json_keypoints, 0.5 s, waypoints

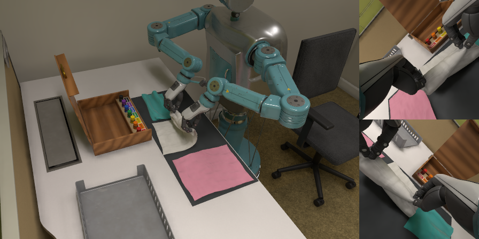R 437 104 89, -9 3 -100, 99 7 -9, 0, tips 15 41 123, 22 51 125, 4 51 124. L 435 260 109, -9 -3 -100, -99 7 9, 0, tips 12 -39 122, 21 -43 123, 4 -51 122. Base. Camera 917 1073 955, -35 -67 -65, -90 42 5
{"right": {"points": [447.6, 101.2, 208.7, 427.1, 103.5, 90.0, 447.0, 104.9, 88.3], "thumb": [14.9, 41.3, 123.0], "index": [22.2, 50.8, 125.2], "middle": [3.7, 51.5, 124.1]}, "left": {"points": [445.8, 263.0, 228.5, 425.1, 260.7, 109.9, 445.0, 259.3, 108.2], "thumb": [12.4, -38.6, 121.8], "index": [20.7, -42.9, 122.9], "middle": [4.0, -51.5, 122.4]}, "base": [0.0, 0.0, 0.000]}

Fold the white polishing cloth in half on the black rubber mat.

{"right": {"points": [449.5, 101.8, 204.8, 429.5, 104.0, 86.1, 449.4, 105.5, 84.5], "thumb": [19.0, 68.4, 109.7], "index": [18.9, 30.6, 114.6], "middle": [4.6, 43.2, 120.0]}, "left": {"points": [449.3, 262.5, 225.4, 430.1, 260.0, 106.6, 450.0, 258.6, 105.1], "thumb": [18.0, -62.5, 110.8], "index": [18.0, -26.7, 113.4], "middle": [4.4, -46.5, 120.2]}}
